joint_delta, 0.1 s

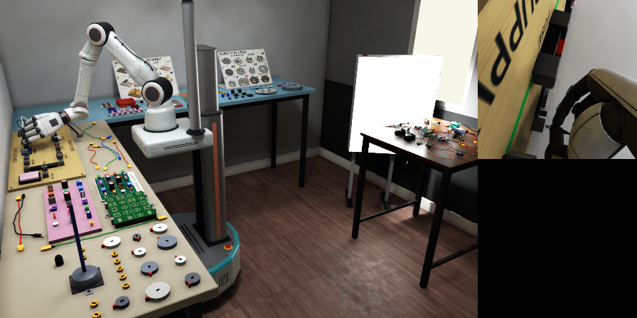R joints 39 38 121 -41 -80 -28, 665 -225 904, 88 -30 -38, 38 91 15, 0, tips 25 53 155, 28 79 158, 9 64 88, -15 61 80, -31 60 72. Torso joints 529. Base. Camera 519 1767 1516, -41 -83 -39, -89 45 -2

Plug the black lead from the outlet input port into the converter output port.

R500508498503496494500t502513493i501486491m500500500r500500499l501500500 B500500500
